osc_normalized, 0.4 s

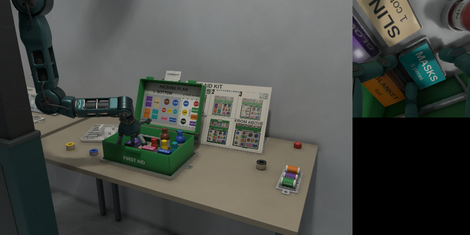R 297 -185 836, 5 1 -100, -87 -50 -5, 62, tips 0 -32 152, 46 27 153, -28 16 153. Base. Camera -632 -912 1391, 83 45 -33, 47 -88 -3

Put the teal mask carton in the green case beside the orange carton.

[0.000, 0.000, 0.012, 0.000, 0.000, 0.000, 0.19, 0.000, -0.010, 0.006, -0.014, -0.007, -0.001, 0.006, -0.005, -0.003, 0.000, 0.000, 0.000]
